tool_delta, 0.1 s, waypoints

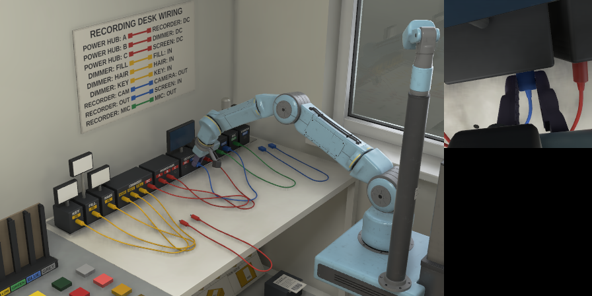R -90 1104 2299, -34 90 28, 63 0 78, 19. Base. Camera 1155, 0 41 91, 100 -1 0

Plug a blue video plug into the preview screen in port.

R500500500501502501508 B500500500
